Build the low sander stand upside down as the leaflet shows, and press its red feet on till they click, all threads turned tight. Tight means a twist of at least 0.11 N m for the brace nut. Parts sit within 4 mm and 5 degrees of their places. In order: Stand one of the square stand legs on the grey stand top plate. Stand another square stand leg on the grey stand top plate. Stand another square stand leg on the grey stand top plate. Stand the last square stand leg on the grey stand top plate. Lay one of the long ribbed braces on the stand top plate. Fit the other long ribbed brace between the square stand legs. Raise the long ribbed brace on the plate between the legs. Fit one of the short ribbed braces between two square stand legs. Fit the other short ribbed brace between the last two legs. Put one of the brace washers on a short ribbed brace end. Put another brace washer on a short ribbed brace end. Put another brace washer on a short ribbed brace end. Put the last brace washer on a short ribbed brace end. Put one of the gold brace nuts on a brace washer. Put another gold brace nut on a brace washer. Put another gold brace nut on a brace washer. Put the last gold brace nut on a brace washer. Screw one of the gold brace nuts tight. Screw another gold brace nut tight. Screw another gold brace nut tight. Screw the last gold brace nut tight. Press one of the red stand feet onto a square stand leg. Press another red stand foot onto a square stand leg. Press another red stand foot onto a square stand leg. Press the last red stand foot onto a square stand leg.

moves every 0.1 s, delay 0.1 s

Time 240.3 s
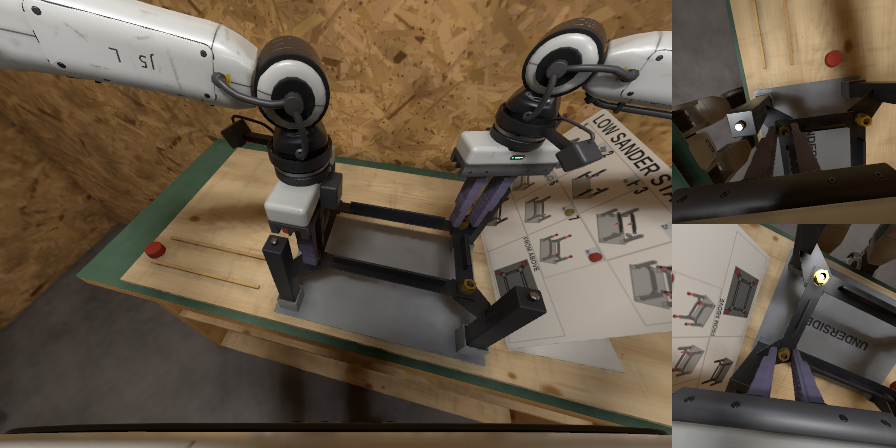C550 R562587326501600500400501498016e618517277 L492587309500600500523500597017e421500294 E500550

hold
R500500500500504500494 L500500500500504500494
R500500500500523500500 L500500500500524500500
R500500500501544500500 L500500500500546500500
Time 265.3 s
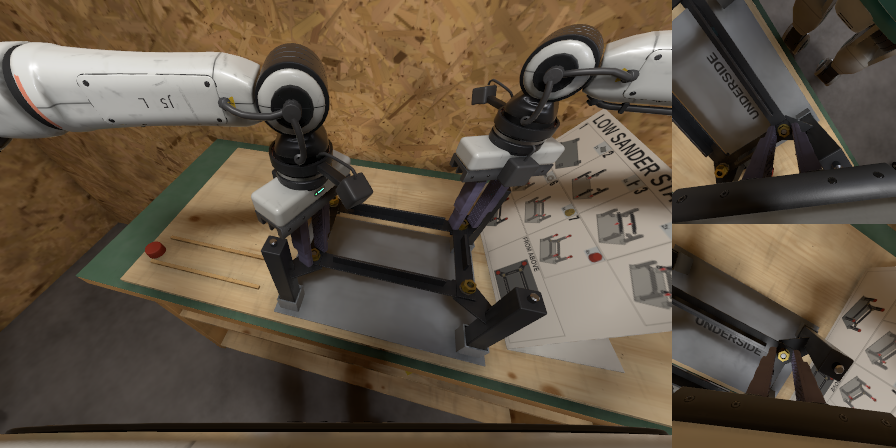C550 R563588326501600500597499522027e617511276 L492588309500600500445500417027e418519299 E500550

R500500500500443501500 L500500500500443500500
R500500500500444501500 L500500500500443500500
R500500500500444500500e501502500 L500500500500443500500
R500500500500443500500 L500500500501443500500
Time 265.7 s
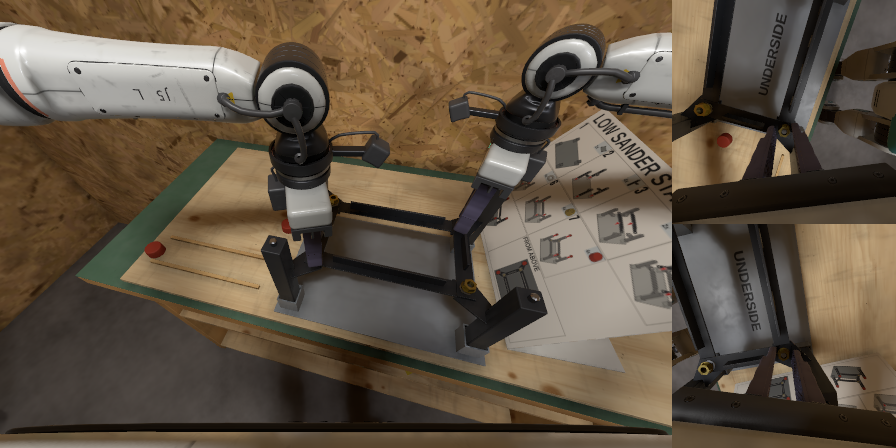C550 R563588326500600500546500589027e618514276 L492588309500600500528500404027e418515299 E500550

R499500500500443500500 L500500500501444500500
R500500500499443500500 L500500500500444500500
R500500500499443500500e500503501 L500500500500443499500
R500500500500443500500 L500500500500443500500
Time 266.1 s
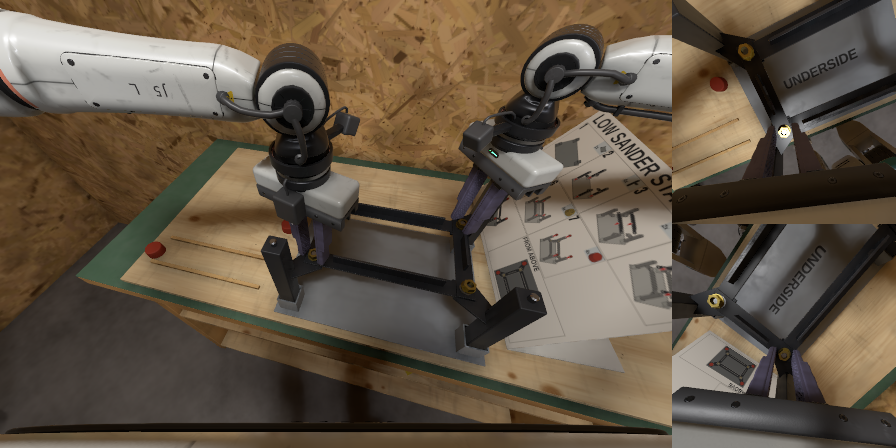C550 R563588326500600499461501592027e618516276 L492588309500600500592500460027e418512298 E500550

R500500500500443500500 L500500500500443500500e503488497
R500501500500444500500 L501500500500443500500
R500500500500444500500e501503500 L500500500500443500500
R500500500500447500485 L499500500500447500485
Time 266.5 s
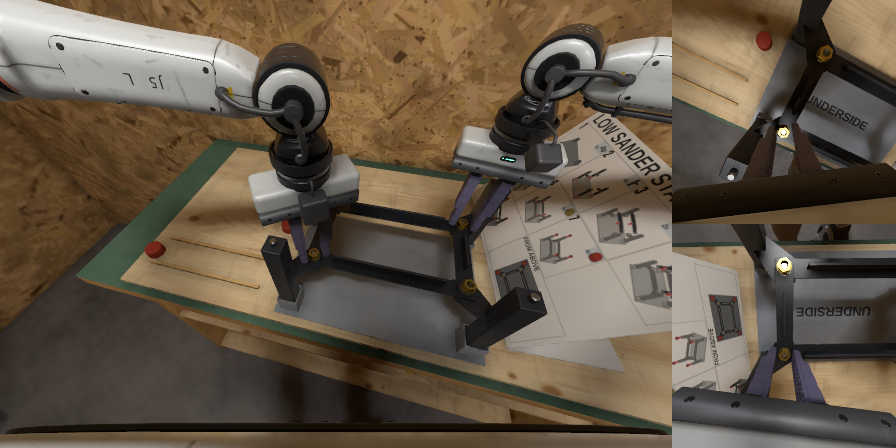C550 R563588326500600500405500530027e619517276 L492588309500600500589500545027e419507297 E500550

R500500500500467500500 L500500500500468500500
hold
L500500500500499500500
R500500500500500500500 L500499500
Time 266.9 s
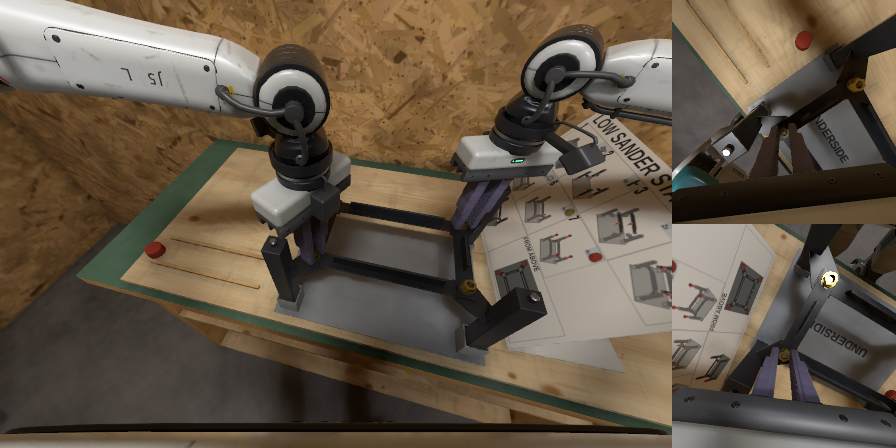C550 R562588326500600500400500490016e619518276 L492588309500600500565500576017e420505296 E500550

hold
R501500500500504500500 L500499500500504500494
R501500500500524500494e499496500 L500500500500523500500
R501501500500545500500 L500500500500543500500
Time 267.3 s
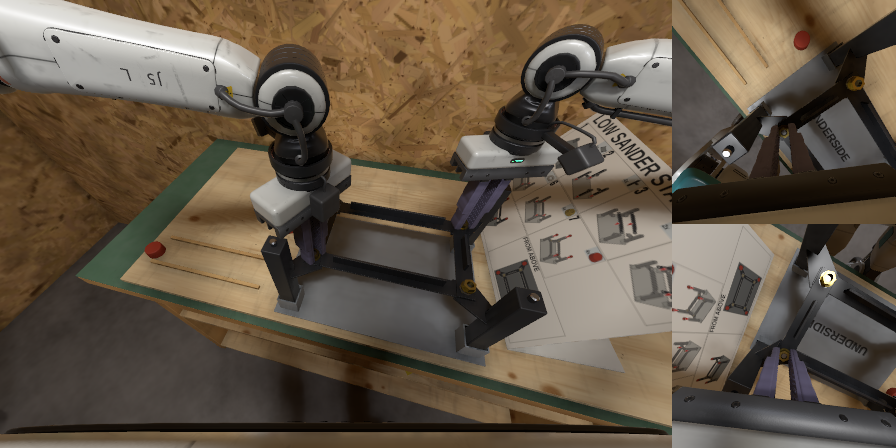C550 R563588326500600500400500497016e619518276 L492588309500600500571500571016e419505296 E500550

R500501500500553499500 L500500500500551500500
R501501500500555499500e498494500 L500500500500553500500
R501501500500556500500 L500500500500554500500
R501501500500556500500 L500500500500553500500e499507502
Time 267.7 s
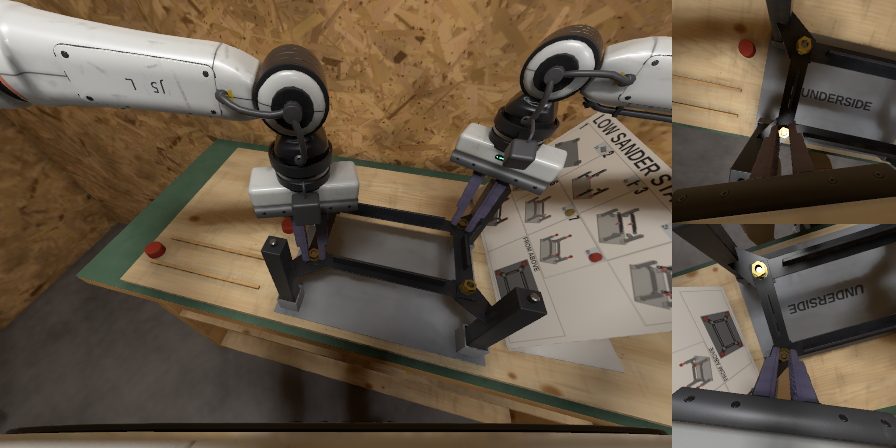C550 R563588326500600500429500570016e619516276 L492588309500600500600500500016e419509297 E500550

R501501500500555499500 L500500500500553500500
R501501500500555499500 L500500500500554500500
R501501500500555500500 L500500500500554500500
R501501500500555500500e499495499 L500500500500553500500
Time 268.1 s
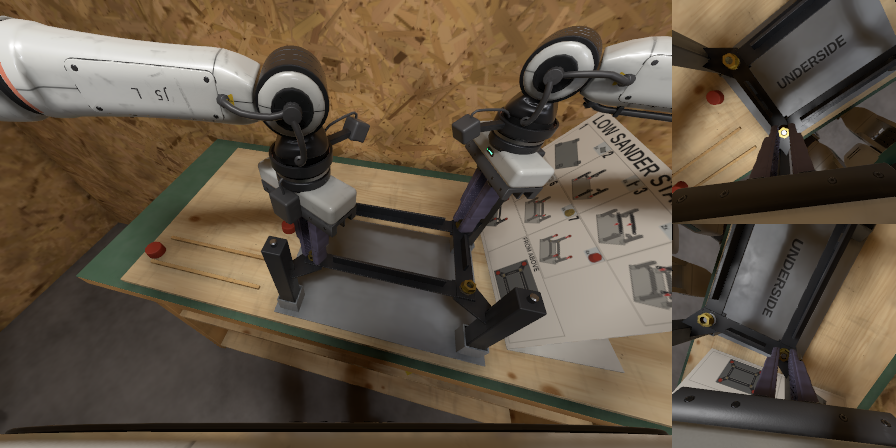C550 R563588326500600500506500600016e618515276 L492589309500600500568500427016e418513298 E500550

R501501500500556499500 L500500500500553500500
R501501500500556499500 L500500500500554500500e500505501
R501501500500555499500 L500500500500554500500
R501501500500555499500e498494500 L500500501500553500500
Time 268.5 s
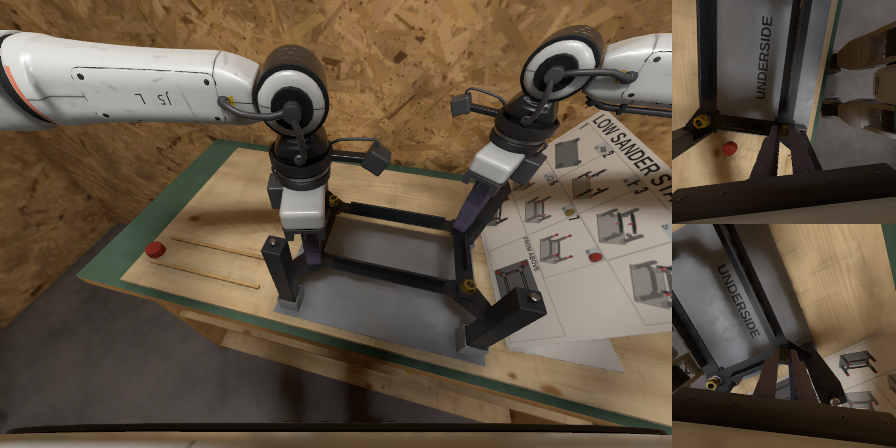C550 R563588326500600500579500561016e618513276 L492588309500600500493500400016e418517299 E500550

R501501500500555499500 L500500501500553500500
R501501500500555499500 L500500500501553500500
R501501500500555499500e498493499 L500500500501554500500e499503500
R501501500500556499500 L500500500500552500500
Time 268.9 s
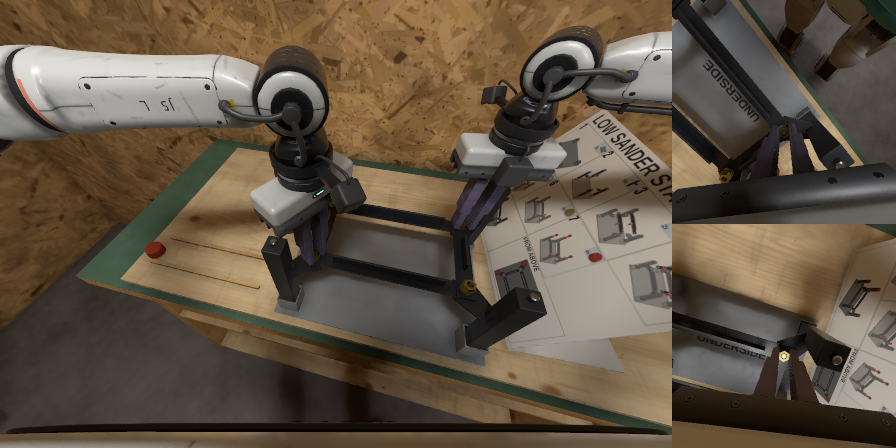C550 R563588326500600500598500481016e617511276 L492589309500600500422500437016e417520299 E500550

R501501500500556499500 L500500500500542500500
R501501500500553499500 L500500500500532500500
R501501500500543499500e497493500 L500500501500528500500
R501501500500533499500 L500500501500528500500
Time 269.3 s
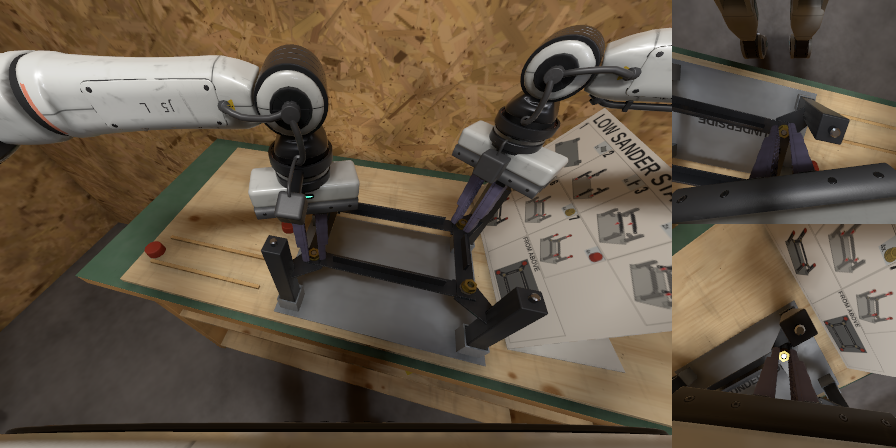C550 R563588326500600500560500420016e617509275 L492588309500600500401500486016e417521300 E500550

R501501500500528499500 L500500500500528500500
R501501500500528500500 L500500500500527500500
R500501500500528500500 L500500500500517500500
R500501500500526500500
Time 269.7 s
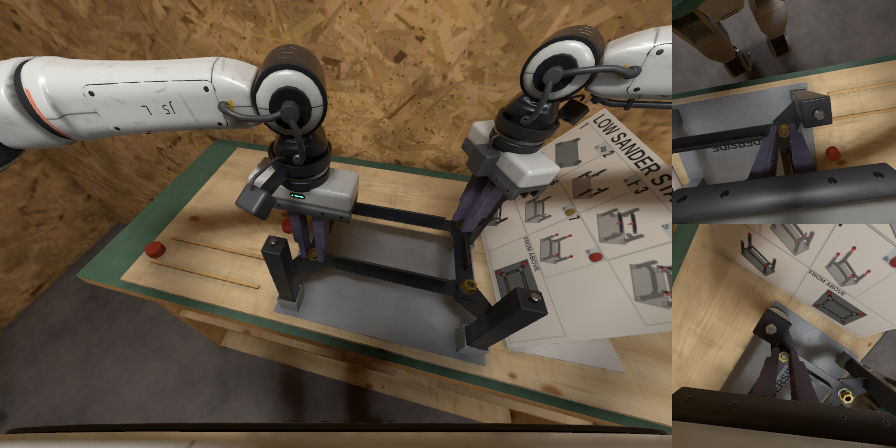C550 R563588326500600500513500401017e616507275 L492588309500600500404500529018e417523300 E500550

R500501500500517500500 L500500500500502500500
hold
hold
R500501500500501500510 L500500500500501500510
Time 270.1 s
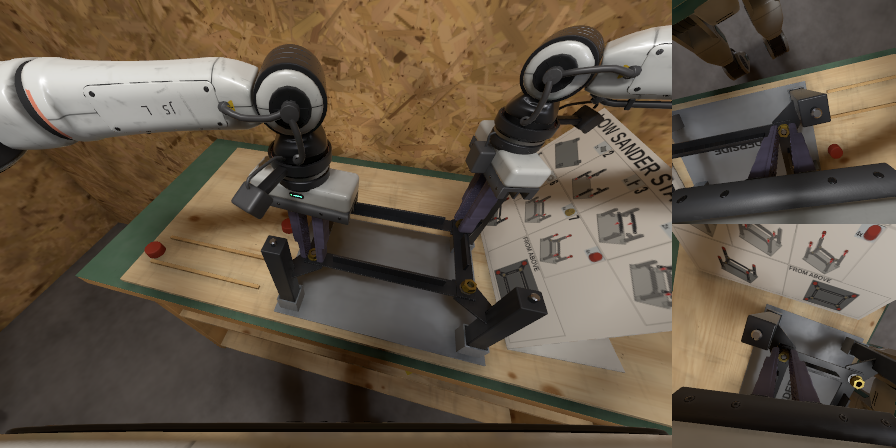C550 R563588326500600500494500400018e616507275 L492588309500600500405500531018e417523300 E500550

R500501500500501500509 L500500500500501500509
hold
hold
R499498500 L500499500
R499491500 L500491499
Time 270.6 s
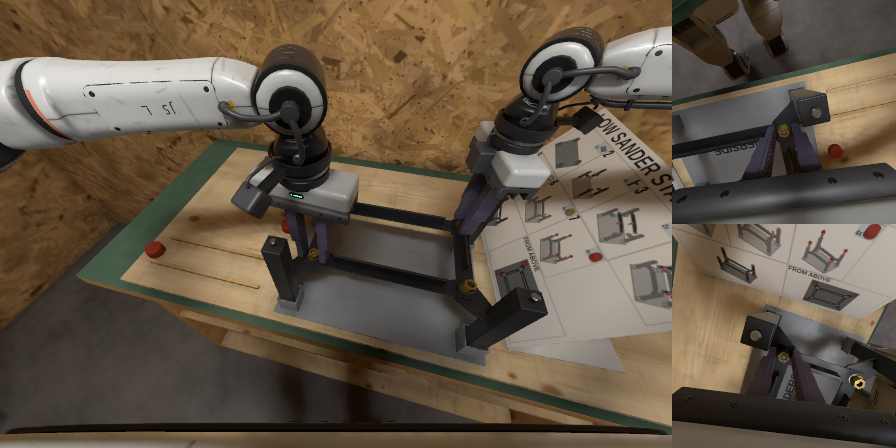C550 R563589326500600500493500400027e616507275 L492588309500600500405500532027e417523300 E500550

R499483500500496500500 L500484500500496500500
R499482496500479500500 L501482505500479500500e504487499
R498485493500462500500 L503483509500462500500e506484499
R498488491500455500500 L503487511500455500500e506486499
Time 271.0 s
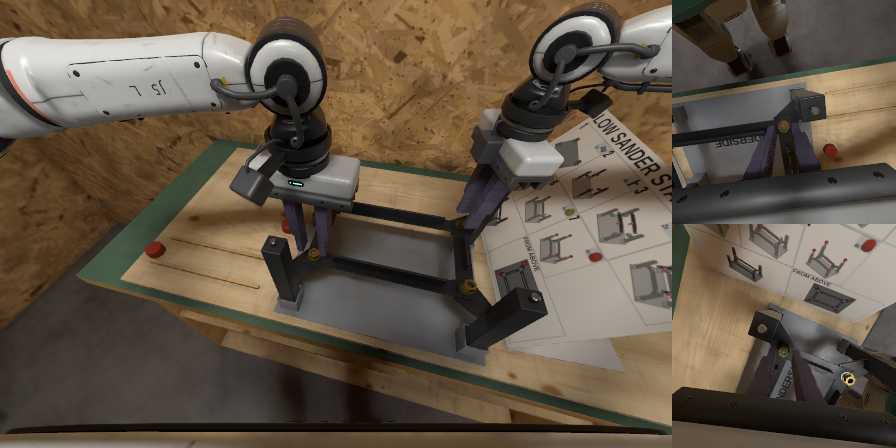C550 R562583325500600500507500400027e616505274 L492583310500600500402500519027e418519299 E500550

R498490490500453500500 L503490511500453500500
R497493490499452500500e503501497 L503492511500452500500
R497494490499453500500e502500497 L503494512500453500500
R497495490500453500500e503502497 L503495512500453500500
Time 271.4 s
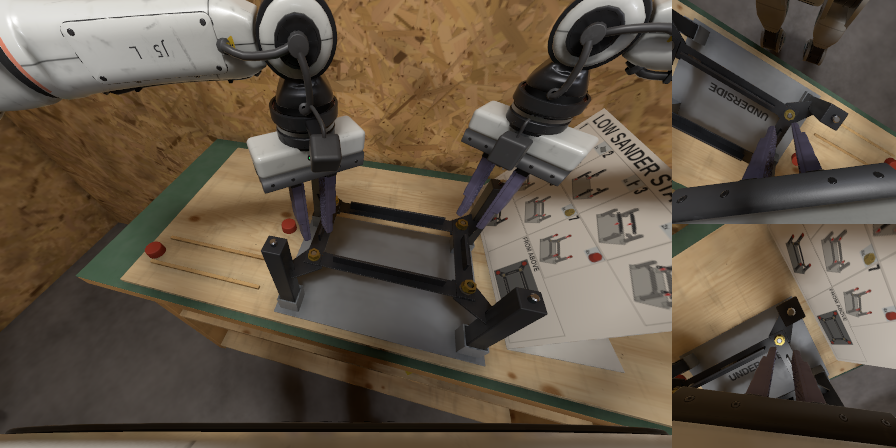C550 R561578321500600500571500429027e618506272 L493578315500600500414500449027e420514299 E500550

R497496490500453500500e504503497 L503496512500453500500
R497497489500453500500 L503496512500453500500
R497497490499453500500 L503497512500453500500
R497497490499453500500 L503498512501452500500
